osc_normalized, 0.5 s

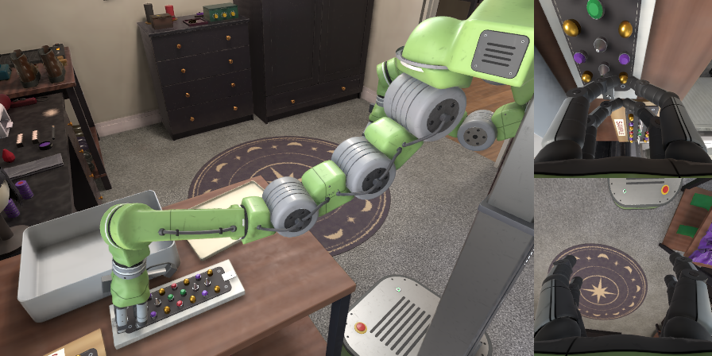R 362 -141 61, 0 0 -100, 0 100 0, 126, tips 18 -74 147, 18 74 147, -18 74 147, -18 -74 147. L 312 806 42, 6 25 -97, -97 26 0, 8, tips 18 12 147, 18 -12 146, -18 -6 145, -18 7 145. Base. Camera -209 836 705, 63 -51 -59, -65 -76 -4

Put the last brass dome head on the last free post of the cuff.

[0.000, 0.000, 0.000, 0.000, 0.000, 0.000, -1.00, 0.000, 0.000, 0.000, 0.000, 0.000, 0.000, 0.000, 0.000, 0.000, 0.000, 0.000, 0.000, -0.002, 0.001, 0.022, 0.000, 0.000, 0.000, 0.80, 0.000, 0.048, 0.015, 0.000, -0.066, 0.020, 0.000, -0.034, 0.009, 0.000, 0.034, 0.009, 0.000, 0.000, 0.000]
